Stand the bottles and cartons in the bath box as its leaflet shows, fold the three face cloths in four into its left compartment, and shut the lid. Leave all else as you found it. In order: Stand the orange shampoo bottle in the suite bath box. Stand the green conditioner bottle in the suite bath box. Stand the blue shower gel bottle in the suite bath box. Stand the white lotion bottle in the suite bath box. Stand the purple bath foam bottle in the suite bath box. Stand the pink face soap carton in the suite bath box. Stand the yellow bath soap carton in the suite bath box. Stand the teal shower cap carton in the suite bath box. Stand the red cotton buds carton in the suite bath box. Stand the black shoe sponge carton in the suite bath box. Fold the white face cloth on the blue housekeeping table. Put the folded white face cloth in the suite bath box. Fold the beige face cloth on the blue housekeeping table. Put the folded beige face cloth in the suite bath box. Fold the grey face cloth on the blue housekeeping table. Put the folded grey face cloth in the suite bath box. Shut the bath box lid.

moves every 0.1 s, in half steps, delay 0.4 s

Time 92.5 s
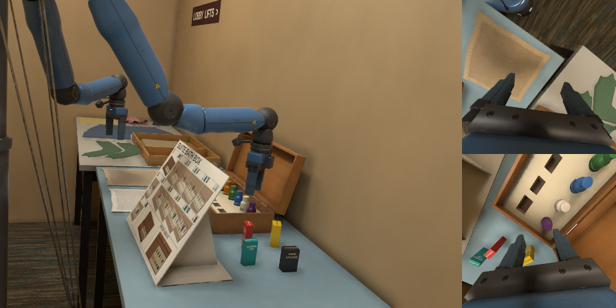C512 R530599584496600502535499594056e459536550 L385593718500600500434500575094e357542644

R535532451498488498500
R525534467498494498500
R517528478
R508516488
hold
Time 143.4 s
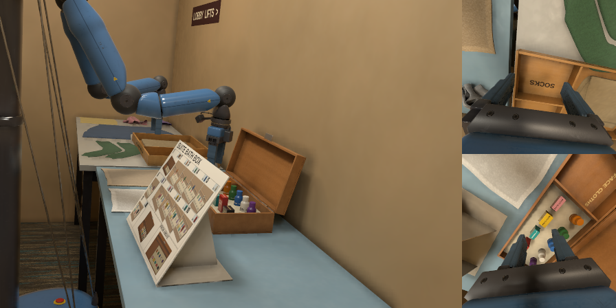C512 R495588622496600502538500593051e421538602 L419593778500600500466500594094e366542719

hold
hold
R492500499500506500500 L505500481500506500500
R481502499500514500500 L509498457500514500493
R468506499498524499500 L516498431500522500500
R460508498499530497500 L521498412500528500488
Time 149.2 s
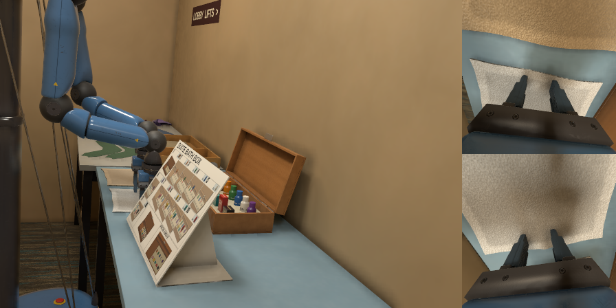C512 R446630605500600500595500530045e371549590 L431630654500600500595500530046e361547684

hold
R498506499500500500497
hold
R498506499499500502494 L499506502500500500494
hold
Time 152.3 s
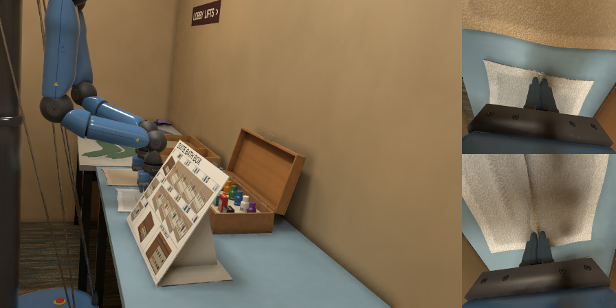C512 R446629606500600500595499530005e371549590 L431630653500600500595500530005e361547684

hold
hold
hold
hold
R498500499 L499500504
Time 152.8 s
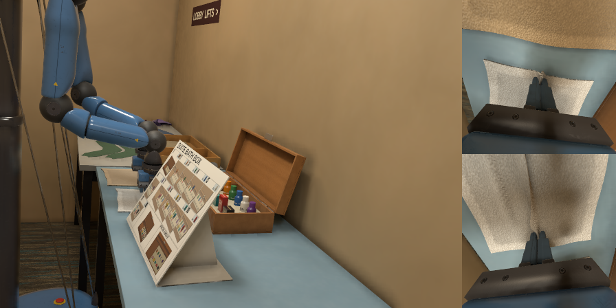C512 R446629606501600500595499530005e371549590 L431630653500600500595500530005e361547684

R498490499 L497490503
R498478499 L497478503
R498466499 L497466501
R494460500 L496460501
R489458500 L491458501
R484456498 L483458500
R476456496 L474458497
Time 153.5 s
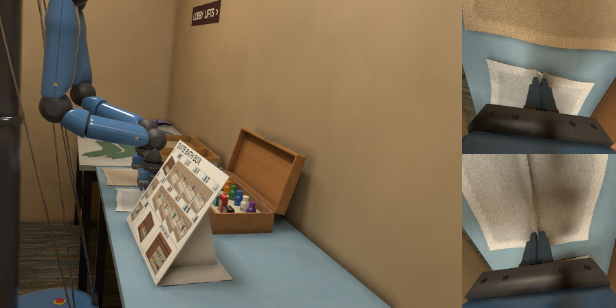C512 R446627606500600500595500530005e370549590 L431627654500600500595500530005e360547685

R472454496 L470454493
R468454495 L469454493
R469456493 L468456495
R470460493 L470460495
R478468496 L478468496
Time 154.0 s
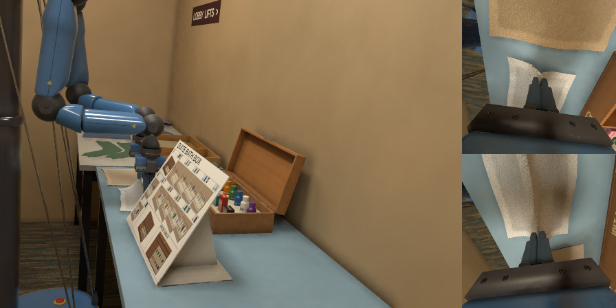C512 R443616605500600500595500530005e364548588 L428617654500600500595500530005e355548687

R485478499 L485478499
R492490499 L494490500
L498498499
hold
hold
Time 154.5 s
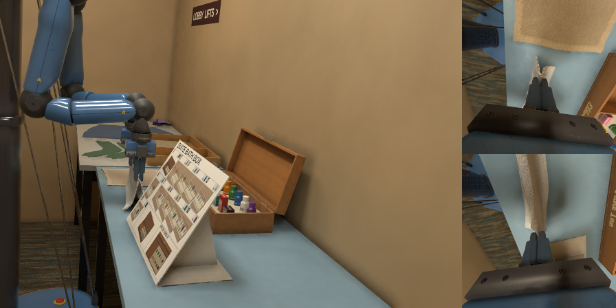C512 R435604604501600500595499530005e356546587 L419604652500600500595500530005e348549689

hold
hold
hold
hold
hold
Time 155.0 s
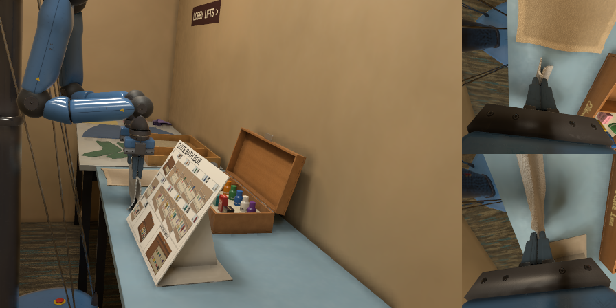C512 R433602604500600500595500530005e355546586 L418602652500600500595500530005e348549689

hold
hold
R492494499 L492492497
R484486496 L482484496
R475478493 L475478493
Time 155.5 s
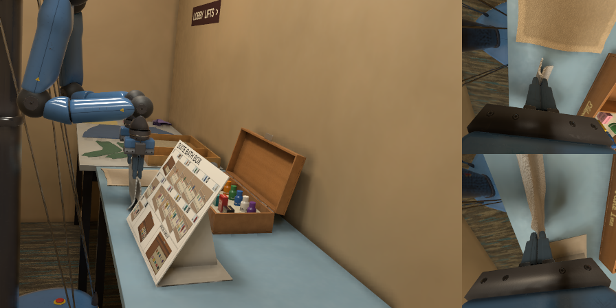C512 R433602604500600500595500530005e355546586 L418602652500600500595500530005e348549690

R471474492 L471474492
R479478494 L479480494
R492490499 L492490499
R513504505 L513504505
R531516509499500502500 L530514511
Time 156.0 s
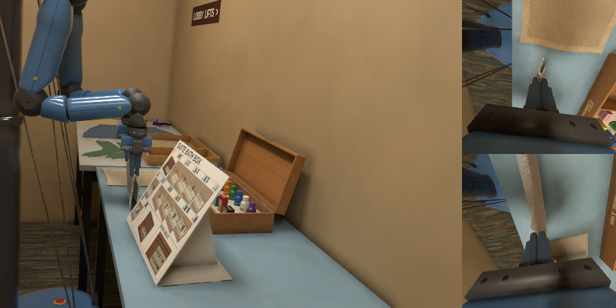C512 R431600603500600500595500530005e352545586 L416600651500600500595500530005e346549690

R538522512 L538522514499502502500
R538526514499500504500 L538526514499502504500
R536528513497500508500 L536528513498500506500
R534526512497500508500 L536526513497500508500
R534526512497500508500 L536528513498500510500
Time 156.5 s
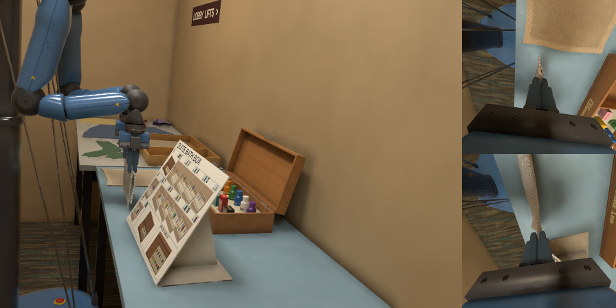C512 R430598603500600500595500530005e353545586 L415598651500600500595500530005e346549690

R536528513497500509500 L536528511498500510500
R536530511498500510500 L535528510497500509500
R535530510498500510500 L534528512497500509500
R532528512496500511500 L532528512497500509500
R530528511496500511500 L530528511496500511500
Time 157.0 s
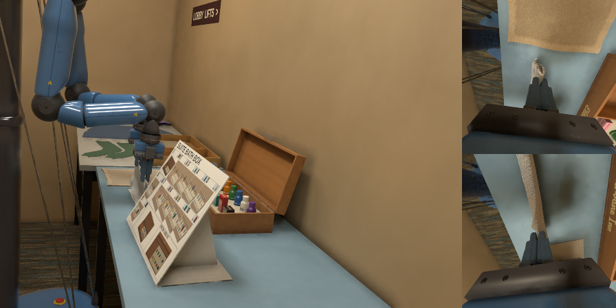C512 R440606607494600498595507530005e367549589 L425606655493600498595507529005e356548687

R528528510496500511500 L530530511496500511500
R528530510496500511500 L529530508498500512500
R528530510496500511500 L528530510498500512500
R529530508498500512500 L528528510496500511500
R529528508498500512500 L528528510496500511500
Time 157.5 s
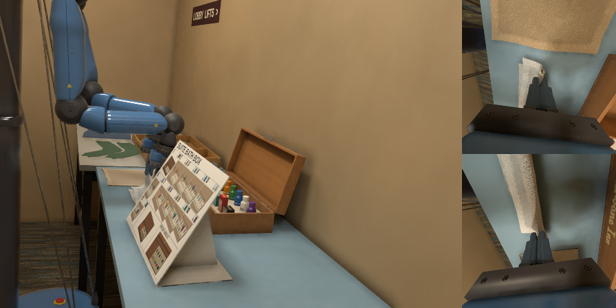C512 R450614610483598495594518529005e383549593 L435614658483598494594518529005e369545684

R526526510496500511500 L527526508497500509500
R521520508497500508500 L521520508497500508500
R513514505498500506500 L512514507498500506500
R506506502
hold
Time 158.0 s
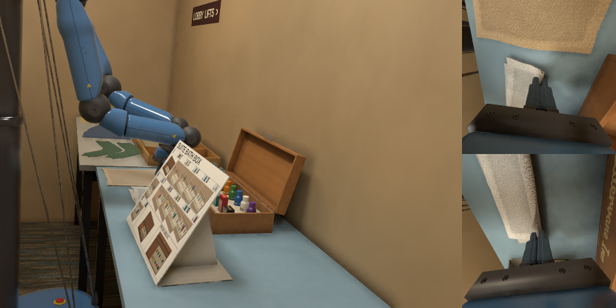C512 R458623613472596492591530529005e400547597 L443623661472596491591530528005e387536682

L498500499
hold
R500500500
R502500501500500500521 L500500500499500502522
hold
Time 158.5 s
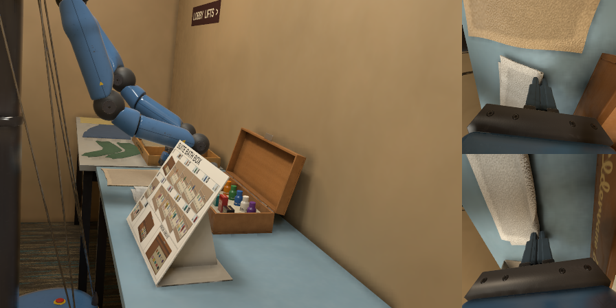C512 R461627614467594490590534528005e408544600 L446626662468594490590534528005e398529682

hold
R498500499
hold
hold
R500498500
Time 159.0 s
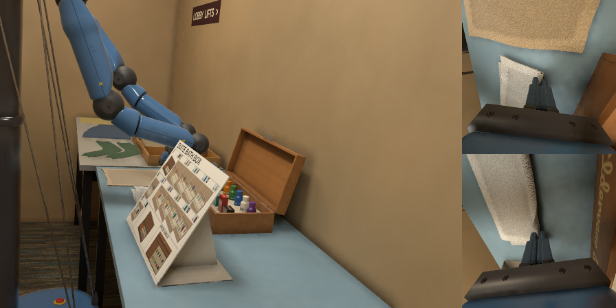C512 R461626614468594490590534528005e408544600 L446626662467594489590534527007e400527681

R502492501 L500492500
R502484501 L501484503
R504474501 L503474503502500501500
R503468503500500500505 L505466504502500501504
R502466505501494498500 L498464512501500498500
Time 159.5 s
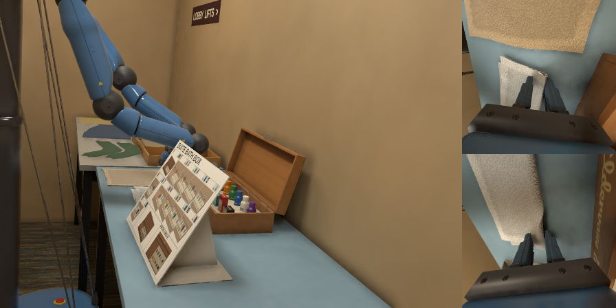C512 R461626614468594490590534528026e408544600 L446626662467594489590534527027e400527681

R497466509504486495509 L490466522501500496508
R489468513505480493500 L479466533503500492500
R484470515505474491504 L472466541504500489505
R481472517506472489500 L466466545504500489500
R483472517507472488505 L466466545504500489504
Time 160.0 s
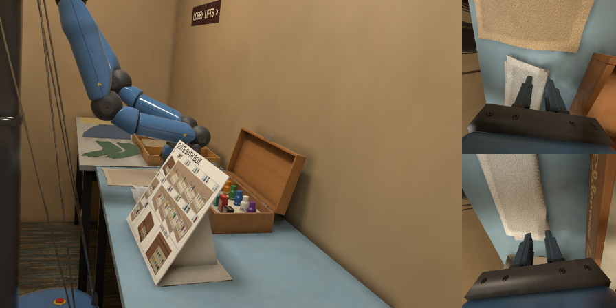C512 R462620614468594490590534529026e406545599 L447620663468594490590534528028e393533683

R484474515506472489500 L467468543504500489500
R483474517506470489503 L468470546504500489503
R486478516507470492500 L470474547504500489500
R484484515506470494500 L472480543503500491500
R484494513506468496500 L470488540502500494500
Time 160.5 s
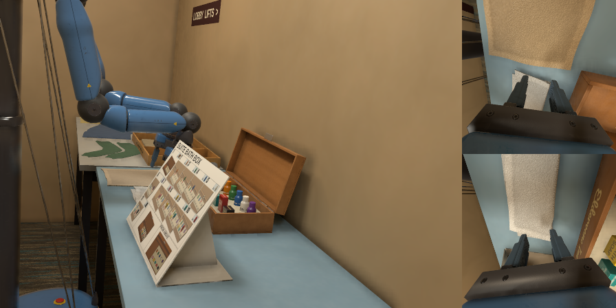C512 R459612618479597489583524550044e395548598 L441610673476597493592525529044e374543689

R487500512505468498500 L471494538502500494500
R487504512505468498500 L474498537
R487506512504468499504 L474500535501500496503
R488506510504468499500 L474500535501500496500
R486504510504468499505 L474500537503500497500
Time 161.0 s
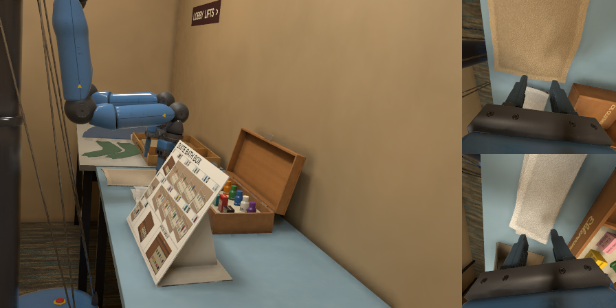C512 R454606623491599490564513575047e387549595 L431603687487599496595514530047e359548692

R485504512504468499500 L474500537503500497500
R487504512505468498500 L472500537501500496500
R487504512505468498500 L474500537501500496500
R485504512503470499500 L474500535501500496500
R487504512503470499500 L474500535501500496500
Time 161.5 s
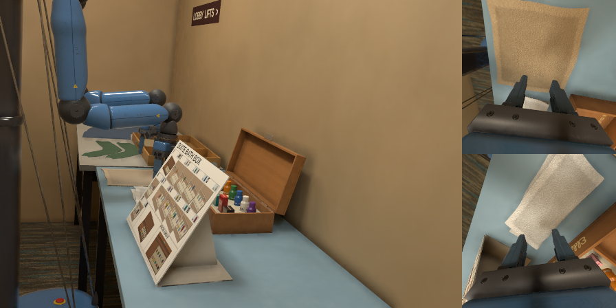C512 R450607626494600493538509592052e382549594 L424603697491600497595509530049e350549693

R488506510504468499503 L474498535501500496500
R486506510504468499500 L474500537501500496500
R485504512504468499504 L474500537503500497500
R487504512504468499500 L474498535503500497500
R488504510504470499500 L475498533501500496500
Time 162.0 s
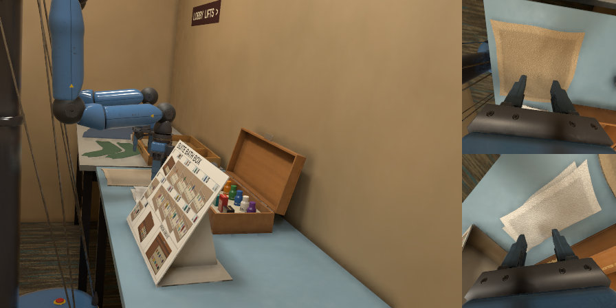C512 R446609630498600495509505599052e379549592 L417603707495600498595505530050e341549693

R488504509503476499500 L480500527
R492502505503484499500 L487500519501500498500
R497500503 L492500510
R499500502500498500500
hold
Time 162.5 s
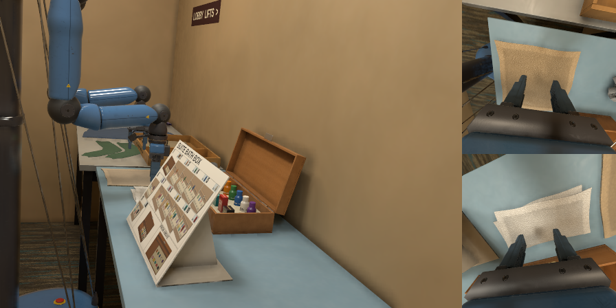C512 R443610633499600498481501598056e376549590 L410602716498600500595502530050e335549691

hold
R502508501
R501518503502500501503
R502534507
R503546510500498500504
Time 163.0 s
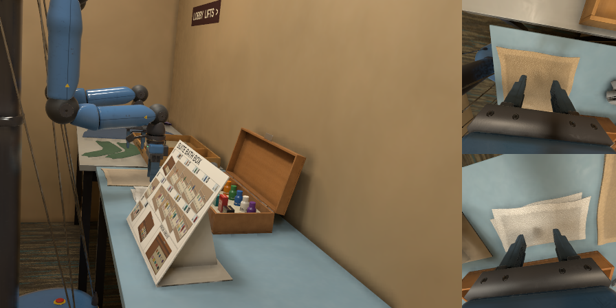C512 R442611634500600500470500596056e375549589 L407603720499600500595501530050e334549690

R503550510
R504548508501498498500
R502538505
R501526504
R499520502
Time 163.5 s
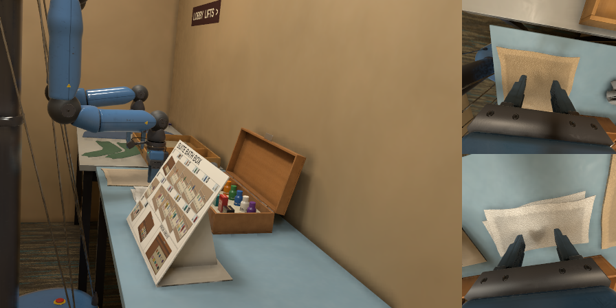C512 R442618635499600500470500595060e377549590 L407603720499600500595501530050e334549690

R500516500
R500510500
R500506500
hold
hold
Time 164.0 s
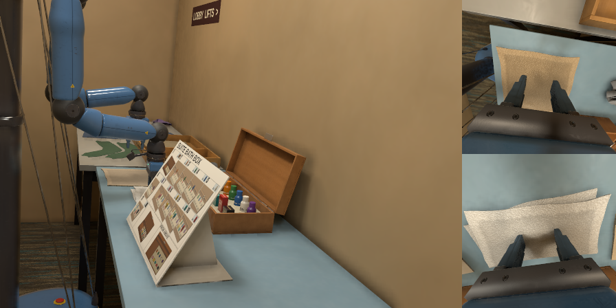C512 R443628637500600500469500595060e379549592 L407603720499600500595501530050e334549690

R500504500500500500494
hold
R500504500500500500494
R500504500500500500504
hold
hold
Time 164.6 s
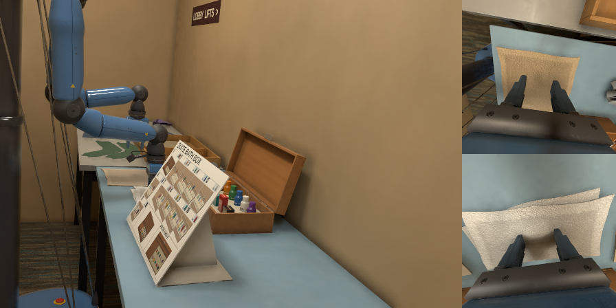C512 R443629637500600500469500595060e379549592 L407603720499600500595501530050e334549690

R501504498499500502490
hold
R500504500500500500509
hold
hold
hold
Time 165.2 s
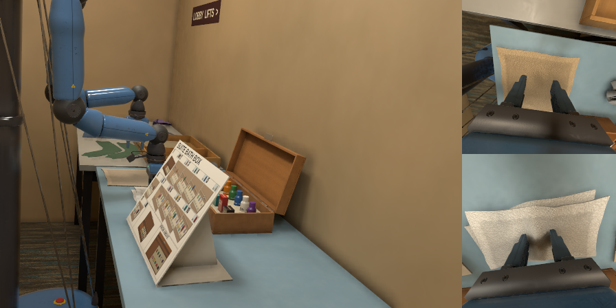C512 R443629637500600500469500595044e380549592 L407603720499600500595501530050e334549690

hold
hold
R498504499502500501494
hold
hold
hold
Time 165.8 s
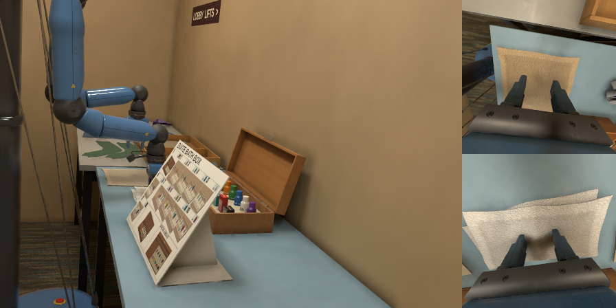C512 R443629637500600500469500595053e380549592 L407602720499600500595501530050e334549690

hold
hold
hold
hold
hold
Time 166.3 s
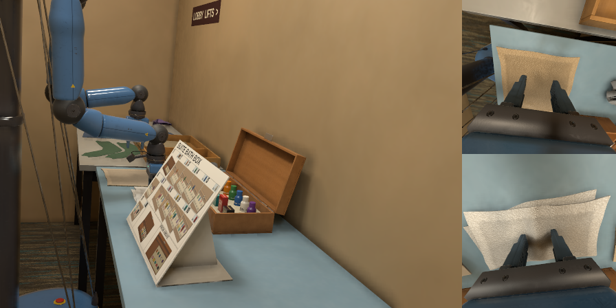C512 R443629637500600501469499595047e379549592 L407602720499600500595501530050e334549690

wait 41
R499504497500500500494
hold
R498504499499500502494
R498504499499500502497
hold
hold
R501504498500500500494
hold
hold
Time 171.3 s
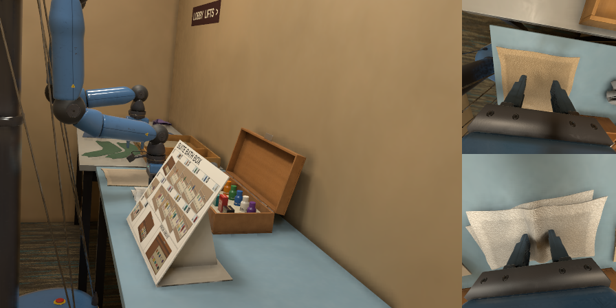C512 R443629637500600501469499595039e379549592 L407602720499600500595501530050e334549690

R500504500500500500494
hold
R498504499500500500497
hold
hold
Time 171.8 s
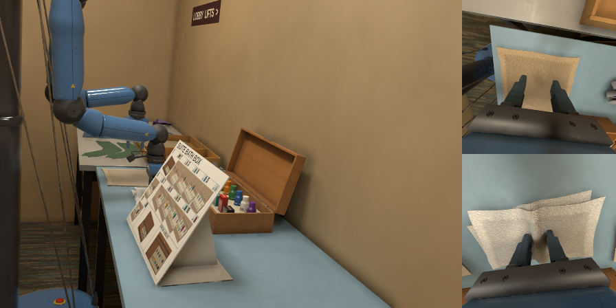C512 R443629637500600501469499595028e379549592 L407602720499600500595501530050e334549690

R499506497500500500494
hold
hold
R498506499499500502494
hold
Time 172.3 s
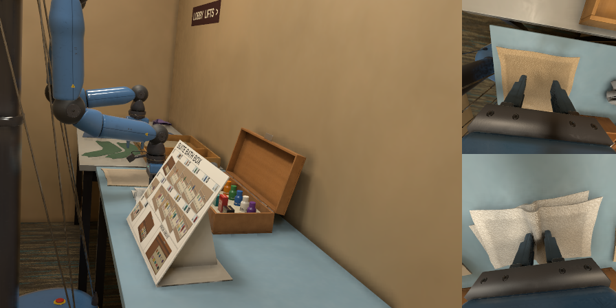C512 R443629637500600501469500595020e379549592 L407603720499600500595501530050e334549690

R498506499500500500497
hold
R498506499500500500495
hold
R501506498499500502496
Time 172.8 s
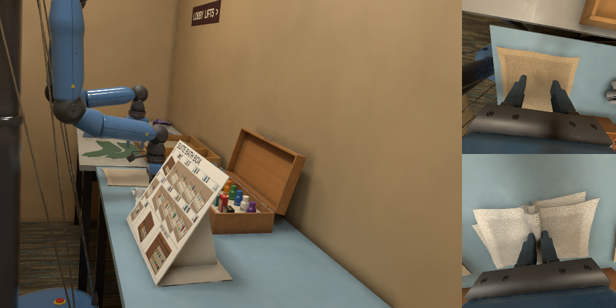C512 R443629637500600500469500595015e380549592 L407602720499600500595501530050e334549690

hold
hold
hold
R498506499500500500497
R498506499500500500497
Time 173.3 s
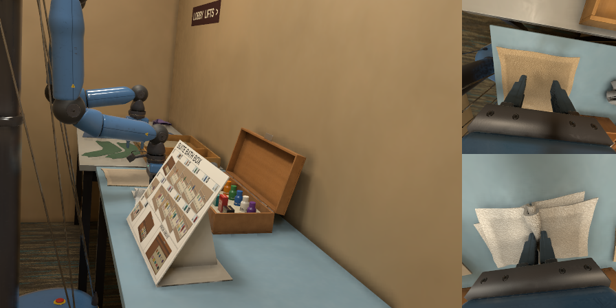C512 R443629637500600500469500595011e380549592 L407602720499600500595501530050e334549690

R501506498500500500497
R501506498500500500497
R498506499500500500497
R498506499500500500497
R501498498500500500497
R501488498500500500497
R500476500498500499497
R498462499498500499497
R499454502500500500497
R501452503
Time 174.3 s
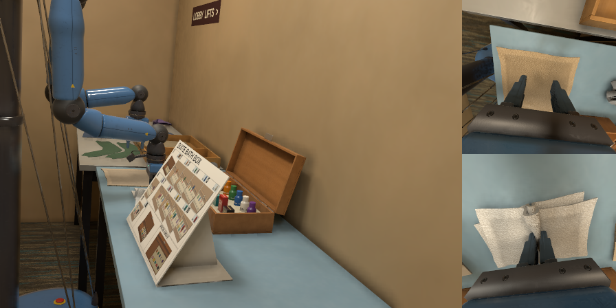C512 R443628637500600501469499595010e379549592 L407603720499600500595501530050e334549690

R507450509500498500497
R511448517
R515444523
R516444525
R516444527
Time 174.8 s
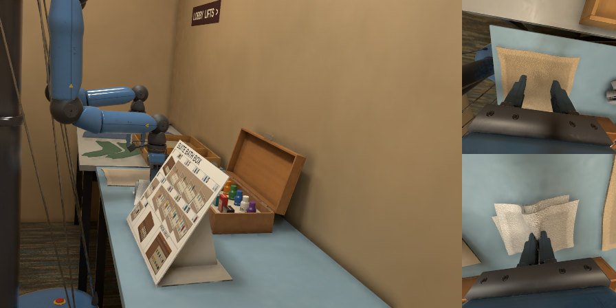C512 R443618637500600501469500595009e378549591 L407602720499600500595501530050e334549690

R514444526499498502500 L500500500
R519446528
R524450534500498500500
R527454542
R530460545
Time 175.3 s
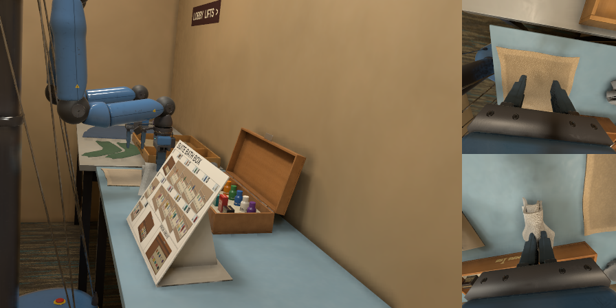C512 R447603643500600500468500595009e383549595 L407603720499600500595501530050e334549690

R533462548
R536462554
R536462554
R537464552
R540472549
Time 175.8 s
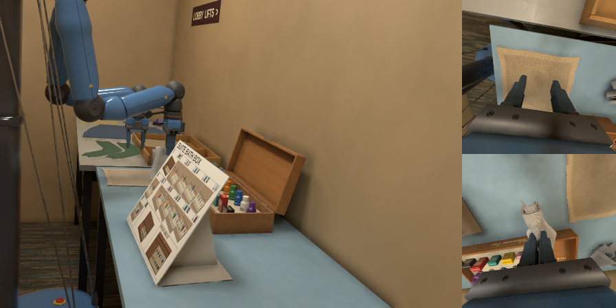C512 R454589653500600500467500594009e393547603 L407603720499600500595501530050e334549690

R542482547
R543490545
R546494544
R546496544
R544496542
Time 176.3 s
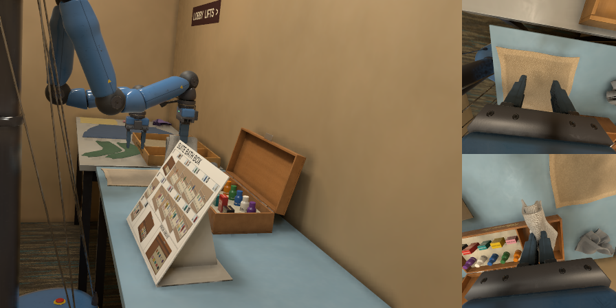C512 R463580666500600500467500594009e406541616 L407603720499600500595501530050e334549690

R543496541
R543496541
R536496535
R525496524
R515498512
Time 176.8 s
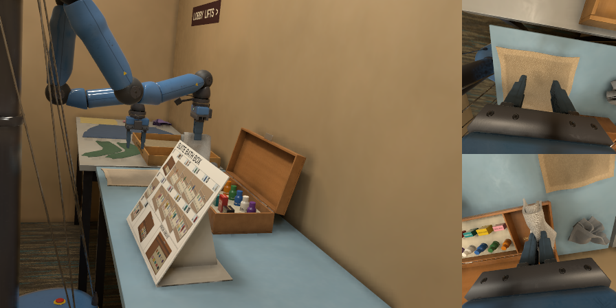C512 R476578680500600500467500594009e418532627 L407603720499600500595501530050e334549690

hold
R500498500
hold
hold
hold
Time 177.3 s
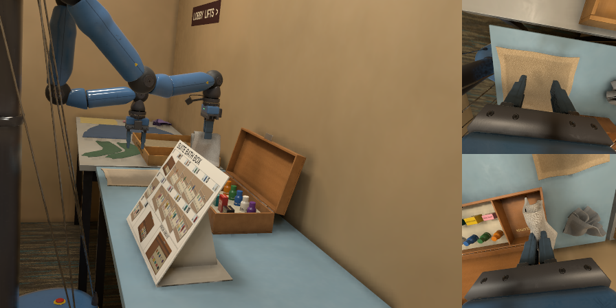C512 R485578688500600500467500594009e426523634 L408603720499600500595501530050e334549690

hold
hold
hold
hold
hold
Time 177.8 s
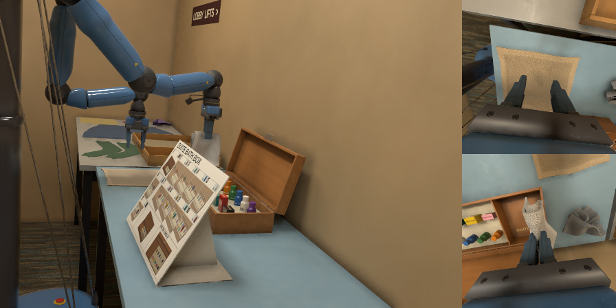C512 R485578688500600500467500594009e426523634 L407603720499600500595501530050e334549690

hold
R496500511
R492500527
R488498545
R484498556
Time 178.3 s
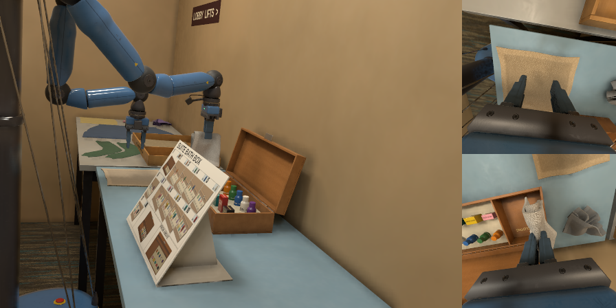C512 R485578688500600500467500594009e426523634 L407603720499600500595501530050e334549690

R484498560
R485498558
R488498545
R491498531
R496498516
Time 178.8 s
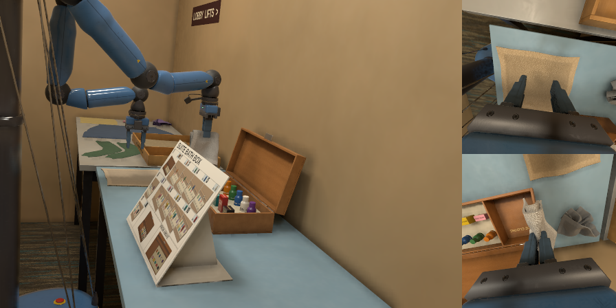C512 R483578695500600500467500594009e426518640 L408603720499600500595501530050e334549690

hold
hold
hold
R500502500 L500502500
R500512500e500514500 L500514500e498514499
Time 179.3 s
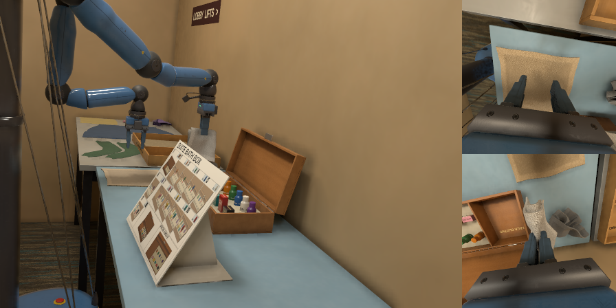C512 R480577708500600500467500594009e428510648 L407603720499600500595501530050e334549690

R500528500e500532500 L500530500e498532499
R498544499e500542500 L500542500e498542499
R500550500e499540502 L500550500e498542499
R500548500e499538502 L500548500e498540499
R500540500e500538500 L500540500e498540499
